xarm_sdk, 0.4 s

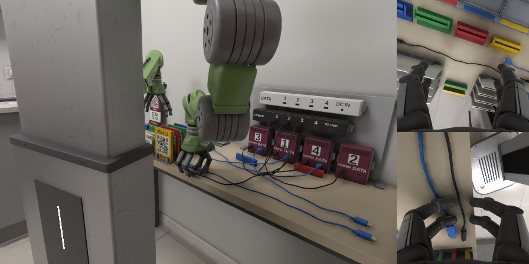R 289 -30 0, 0 2 -100, -94 35 0, 22, tips 18 -19 131, 18 19 131, -18 19 131, -18 -19 131. L 559 342 143, 2 1 -100, 1 -100 -1, 126, tips 18 74 147, 18 -74 147, -18 -74 147, -18 74 147. Base. Camera -404 -408 367, 85 45 -26, 47 -88 2
right.set_servo_cartesian([288.7, -29.7, 0.0, 179.7, 1.0, -110.5])
right.set_gripper_position(150)
right.move_thumb(18.4, -19.2, 130.7)
right.move_index(18.4, 19.0, 130.6)
right.move_middle(-18.4, 19.3, 130.5)
right.move_ring(-18.4, -18.9, 130.5)
left.set_servo_cartesian([559.3, 342.0, 142.9, -179.5, -1.3, 0.7])
left.set_gripper_position(850)
left.move_thumb(18.4, 74.0, 146.6)
left.move_index(18.4, -74.1, 146.5)
left.move_middle(-18.4, -74.1, 146.5)
left.move_ring(-18.4, 74.1, 146.5)
base.move(0.0, 0.0, 0.0)

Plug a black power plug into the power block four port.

right.set_servo_cartesian([296.2, -10.5, -1.6, 179.8, 1.0, -110.5])
right.set_gripper_position(148)
right.move_thumb(18.4, -18.9, 130.7)
right.move_index(18.4, 19.1, 130.5)
right.move_middle(-18.4, 19.4, 130.5)
right.move_ring(-18.4, -18.7, 130.5)
left.set_servo_cartesian([559.4, 342.0, 142.9, -179.5, -1.3, 0.7])
base.move(-0.1, 0.1, 0.0)
